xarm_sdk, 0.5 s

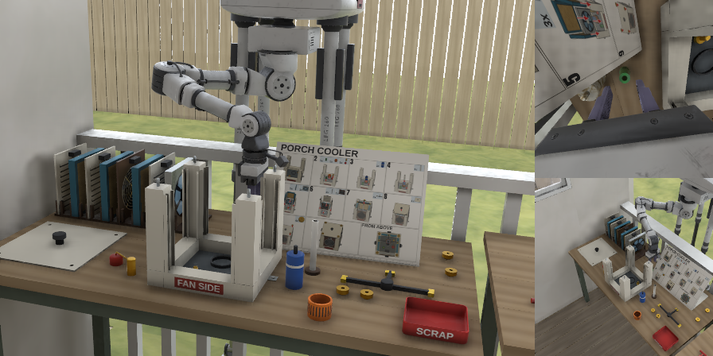R 620 49 109, -1 1 -100, 100 0 -1, 42. Base. Camera 2147 493 658, -93 -25 -29, -27 96 3
arm.set_servo_cartesian([620.1, 48.8, 108.5, -179.5, -0.5, 89.9])
arm.set_gripper_position(328)
base.move(0.0, 0.0, 0.0)

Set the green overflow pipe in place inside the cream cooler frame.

arm.set_servo_cartesian([620.1, 48.8, 85.5, -179.7, -0.5, 89.9])
base.move(-0.1, 0.2, 0.0)
